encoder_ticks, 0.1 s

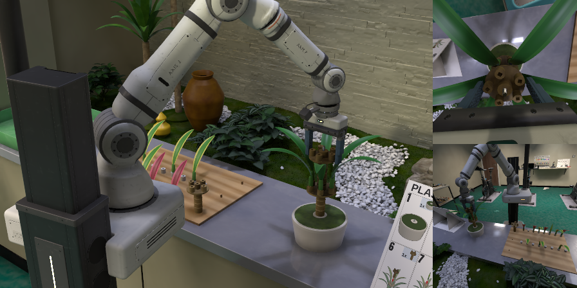R joints 40 37 98 0 46 154, 488 -360 275, 0 0 -100, 24 97 0, 84. Torso joints 484. Base. Camera -988 -831 999, 80 44 -41, 47 -88 -2
2504,2464,3161,2048,2569,3799,84,484,0,0,2048

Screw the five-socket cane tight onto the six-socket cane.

2504,2462,3160,2046,2573,3505,84,484,0,0,2048
